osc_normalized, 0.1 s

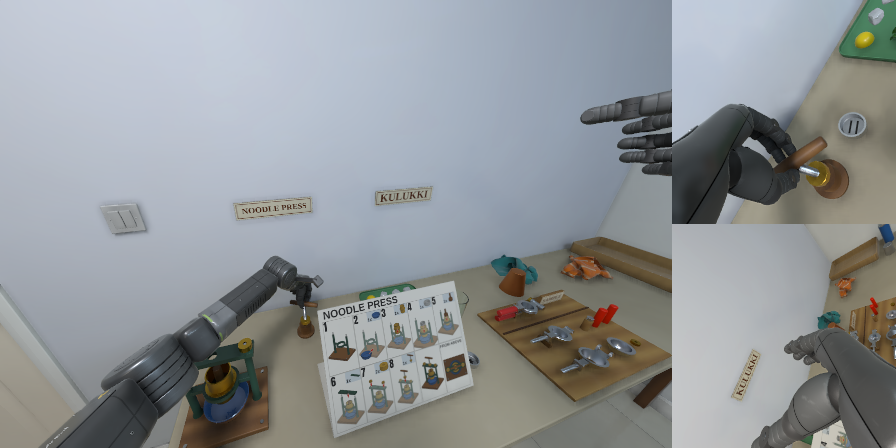R 355 -300 694, 87 45 -21, 43 -89 -15, 96, tips 15 -12 123, 21 106 124, 4 106 125, -13 107 122, -28 104 102. L 678 124 138, 0 1 -100, -97 22 1, 12, tips 15 -34 124, 24 -62 125, 6 -61 125, -10 -40 59, -21 -39 54. Base. Camera 86 0 694, 91 2 -40, 2 -100 0

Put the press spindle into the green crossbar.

[0.000, 0.000, 0.000, 0.000, 0.000, 0.000, -1.00, 0.000, 0.000, 0.000, 0.000, 0.000, 0.000, 0.000, 0.000, 0.000, 0.000, 0.000, 0.000, 0.000, 0.000, 0.000, -0.005, 0.007, 0.090, 0.000, 0.000, 0.000, 1.00, 0.000, 0.000, 0.000, 0.000, 0.000, 0.000, 0.000, 0.000, 0.000, 0.000, -0.006, -0.004, -0.003, -0.007, -0.007, 0.000, 0.000, 0.000]
